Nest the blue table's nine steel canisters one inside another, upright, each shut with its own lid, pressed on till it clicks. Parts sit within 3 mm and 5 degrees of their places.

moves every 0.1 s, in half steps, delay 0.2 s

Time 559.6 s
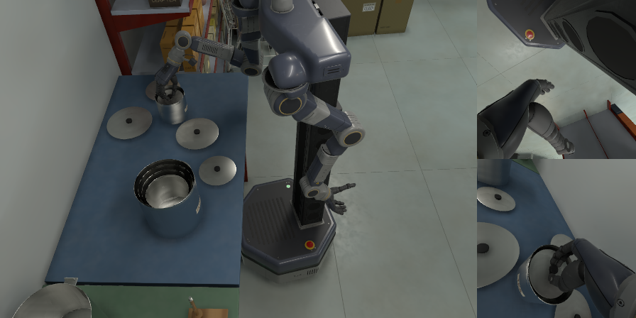C550 R406777570497600497422496437032t515523625i525570626m506570625r490542558l478541552e494762595 L587852483596519521518402504096t515521618i521385619m504385620r487384617l472387596e570744476

R507458455500494500500t500499500r500500502
R508482431500492500500r500501504l501499504e478496503
R509506412500490500500r500500504e484504488
R512520404500490500500e489510477
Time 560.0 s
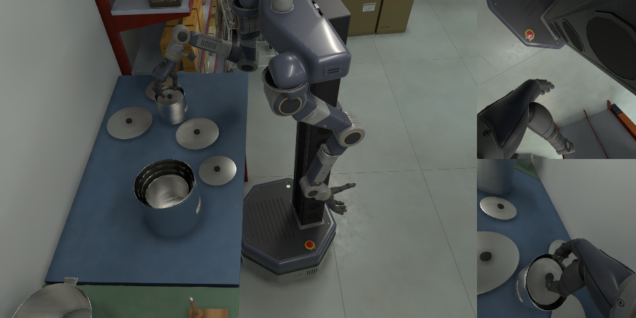C550 R407770561497600497425496434045t515516624i524577626m506577625r490541562l479540558e489760599 L587852483596519521518402504096t515521618i521385619m504385620r487384617l472387596e570744476

R512524404500490500500
R511526406500488500500r500499501
R511528408500488502500
R511528408500490502500r500500501
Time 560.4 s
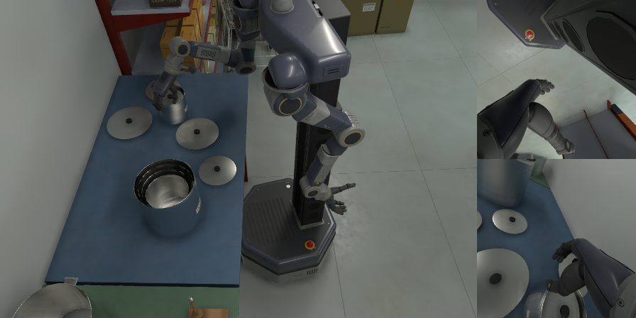C550 R409774542498600497430497429045t515517624i524577626m506577625r490541565l479539559e485761594 L587852483596519521518402504096t515521618i521385619m504385620r487384617l472387596e570744476

R511526408500490500500r500500501
R511526408498488500500e462496489
R511528408498488500500e458494487
R513528408500490500500e453492480
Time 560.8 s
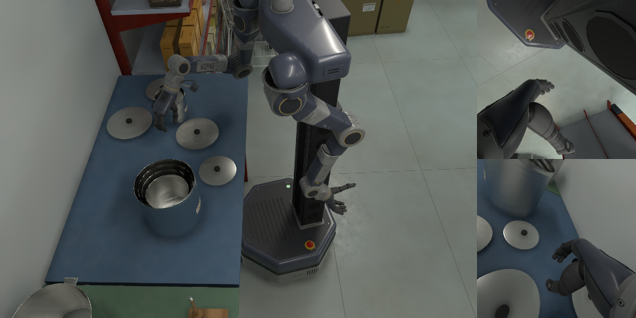C550 R411781521498600498436497423045t515517624i524577626m506577625r490540566l479539559e478761590 L587852483596519521518402504096t515521618i521385619m504385620r487384617l472387596e570744476

R511526408500490502500e450490474
R511526408498490502500e448488470
R509526412498490500500
R507522429498492500500
